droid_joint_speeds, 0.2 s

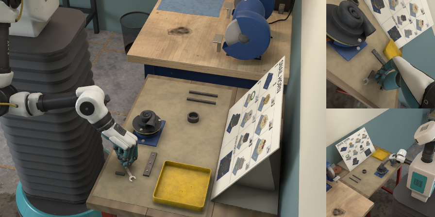R joints -8 27 111 8 -65 7, 407 -390 20, -1 -24 -97, 100 0 -1, 0, tips 15 41 123, 23 50 125, 6 50 124, -10 43 56, -22 42 51. Torso joints 416. Base. Camera 683 -1252 1010, -13 75 -65, 98 17 0

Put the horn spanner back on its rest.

[0.00, 0.00, 0.00, 0.00, 0.00, 0.00, 1.00, 0.001, -0.009, 0.003, 0.005, 0.009, 0.002, 0.000, 0.013, 0.003, 0.000, 0.000, 0.000, 0.000, 0.000, 0.000, 0.000, 0.000, 0.000, 0.00]
